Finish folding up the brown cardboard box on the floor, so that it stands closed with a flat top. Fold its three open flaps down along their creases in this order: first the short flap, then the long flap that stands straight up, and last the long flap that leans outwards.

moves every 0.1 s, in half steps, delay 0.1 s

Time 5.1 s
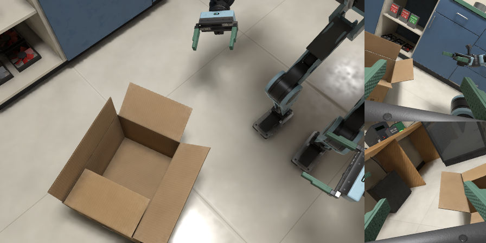C564 R531699412481507402407531520110e589637484 L590682319418507557554476580110e694660333

hold
R500504500 L500504500
R500512500e506514496 L500512502e505508494
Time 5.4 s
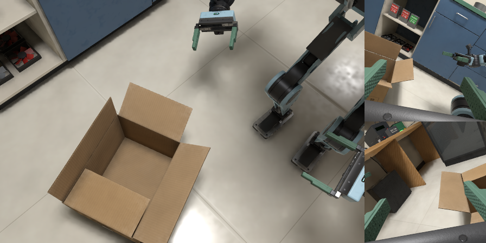C564 R531699412481507402407531520110e589637484 L590683319418507557554476580110e694660333

R502524500e509526491 L500524502e509520489
R500534502e507536491 L502536500e507530489
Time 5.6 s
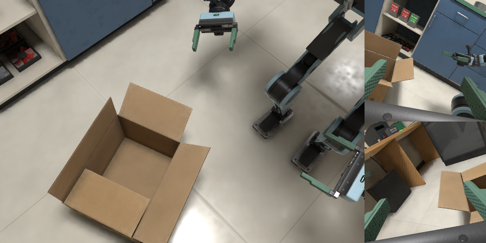C564 R531701412481507402407531520110e590639483 L590685319418507557555476580110e694660333

R500544502e505542490 L502544498e505534490
R500554500e503548484 L500554500e503538490
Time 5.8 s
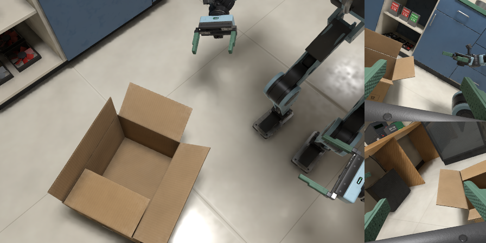C564 R531705412481507402407531520110e590643482 L590689319418507557554476580110e695663332

R500548500e501546488 L500548500502500500500e503538492
R500544500502500498500e501542492 L500544500e504538494
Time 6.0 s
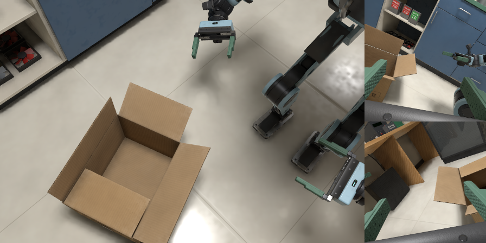C564 R531712412481507402407531520110e590648480 L590695319418507557555476580110e695668330

R500542500e502540494 L500542500e504538494
R500542500500500500500e501540492 L500542500e504538494
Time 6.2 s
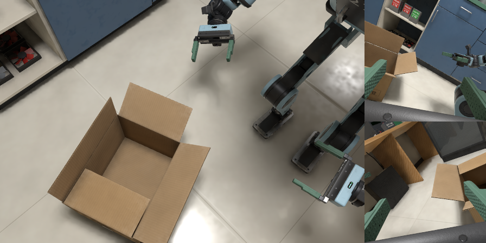C564 R531717412481508402408532521110e591655479 L590701319418507557554475580110e696674329

R500538500e502540494 L500540500e504538494
R500540500e502540494 L500540500e504538494
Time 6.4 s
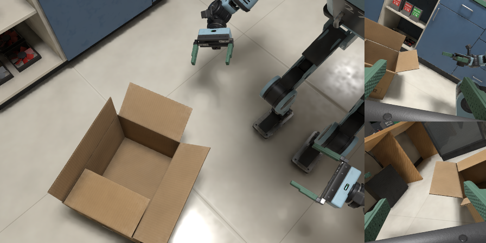C564 R531721412481508402407532520110e591657479 L590705319418507557554475580110e696676329

R500542498e500540494 L500540500e504538494
R500538500e502538494 L500538500e505538494
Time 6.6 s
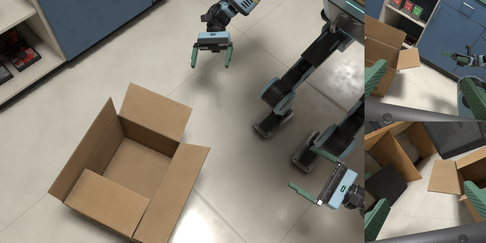C564 R531725412481508402407532520110e591662478 L590709319418507557554475580110e696680328

R500536500e502538494 L498536500e505538494
R500538500e502538494 L500536500e505538494
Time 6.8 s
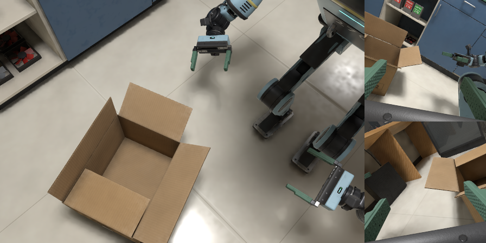C564 R531731412481508402407532520110e591668477 L590714319418507557554475580110e697687327

R498540498e502540494 L500540498e505538492
R498540500e501542492 L500542498e503540492
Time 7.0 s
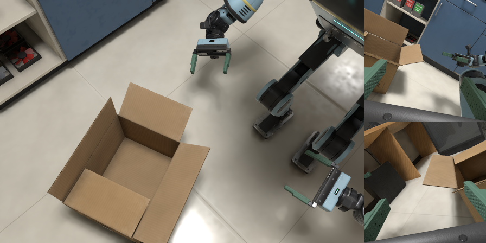C564 R531734412481508402407532520110e591670476 L590718319418507557554475580110e697689327

R500538500e501540492 L498538500e505538492
R500538498e501540492 L500536500498500500500e505536490
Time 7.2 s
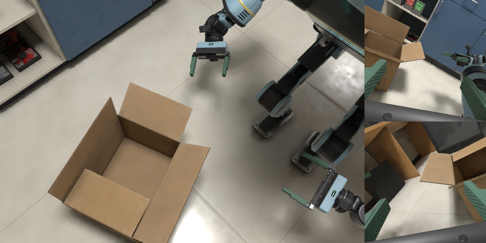C564 R531738412481508402407532520110e591675476 L590722319418507557554475580110e698693326

R500532498e504536494 L500532498e507534489
R500522500e506530496 L500522500e509530487
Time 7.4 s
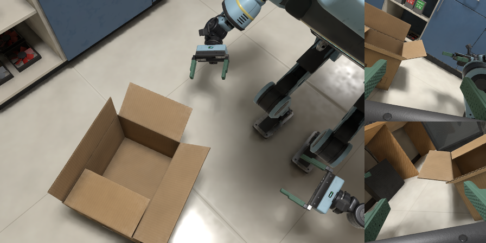C564 R531743412481508402407532520110e591679475 L590726319418507557554476580110e698697324

R500510500498500502500e506518496 L500510500e509516489
Re502508496 Le504504494
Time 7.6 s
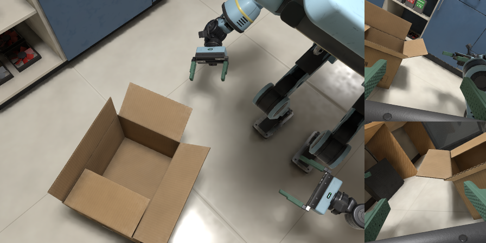C564 R531744412481508402407532520110e592682474 L590728319418507557554476580110e699701323

R500502500500500500500
hold
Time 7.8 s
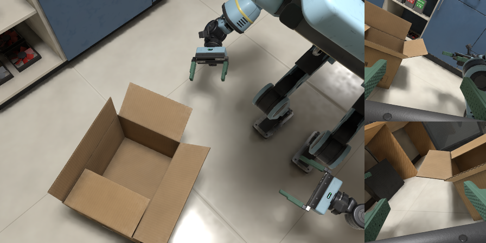C564 R531744412481507402407531520110e592683474 L590728319418507557555476580110e700701322

hold
R496502498502500500460
R477510494506502500460
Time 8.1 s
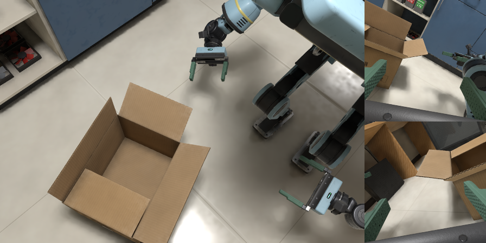C564 R531745412481507402407531520110e592683474 L590728319418507557554476580110e700701322

R455520488512504501460
R442528483520506502460
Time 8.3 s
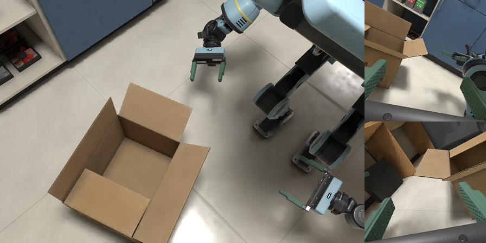C564 R529745411481509402407531521089e591684474 L590728319418507557554476580110e700701322

R438532483526506502460
R439534485526508502460
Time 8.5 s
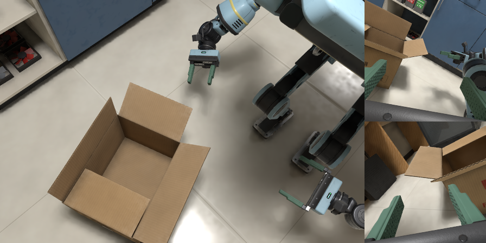C564 R522748409478516404408528525060e588685474 L590728319418507557554476580110e700701322

R443532489528508502460
R445530488528508504469
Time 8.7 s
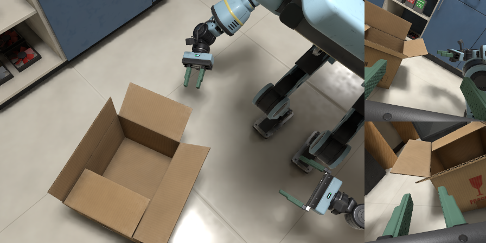C564 R515752408476525406408525531031e584686474 L590728319418507557554476580110e700701322

R447530488528508504500
R447530488528510502500
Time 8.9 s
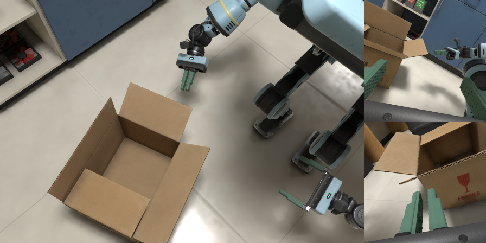C564 R509755406473535410409520536002e580686475 L590728319418507557554476580110e700701322

R449528488526510502500
R457522491522506502500
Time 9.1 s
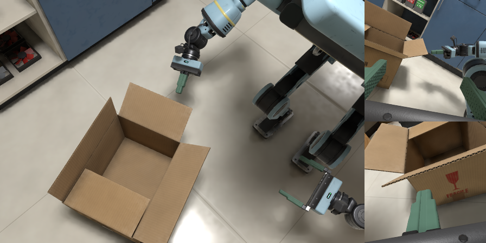C564 R502759404468545417410514542000e573686476 L590728319418507557554476580110e700701322

R467516493518504503500
R482508495510504501500
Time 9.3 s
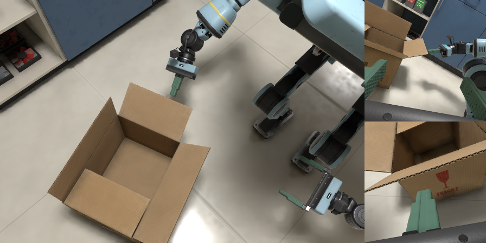C564 R498761404467550420411511544000e570686476 L590728319418507557554476580110e700701322

hold
hold
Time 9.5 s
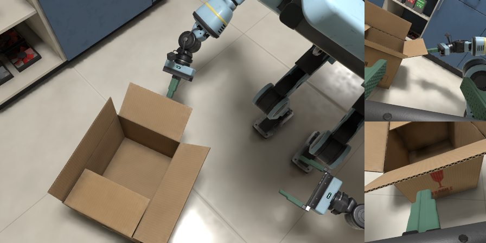C564 R496762403465553423412508546000e567685477 L590728319418507557554476580110e700701322

hold
R483510493514504505500
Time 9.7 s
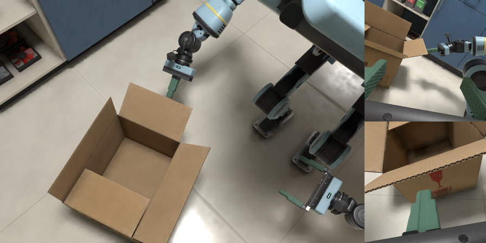C564 R496762403465554423412508546000e567685477 L590728319418507557554476580110e700701322

R465516487529506510500
R463512485529508510500
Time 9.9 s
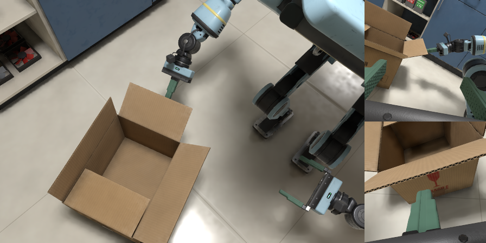C564 R492764401461560430413500549000e558681479 L590728319418507557554476580110e700701322

R471508490525508510500e356434506
R473502494523506508500e363436487
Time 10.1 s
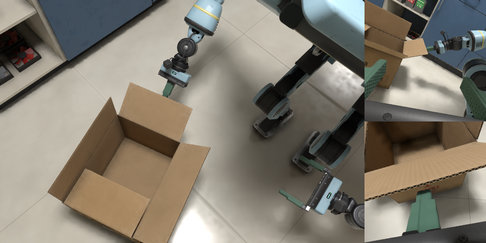C564 R490765400458564435414494551000e551678480 L590728319418507557554476580110e700701322

R473488490521504506500e384442477
R476470480519504507500
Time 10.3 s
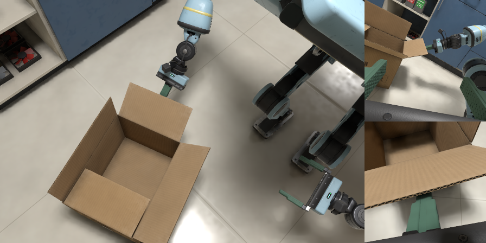C564 R487764399455567441415488552000e536671479 L590728319418507557554476580110e700701322

R477450466
R474440448506502502500
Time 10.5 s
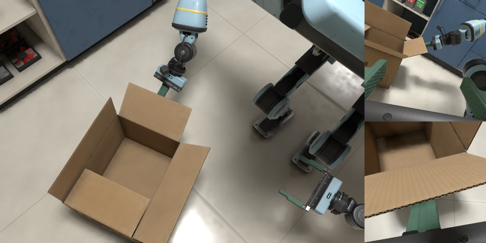C564 R484760396452569446416482552000e525665476 L590728319418507557554476580110e700701322

R468446430504500502500
R465460421504500504500
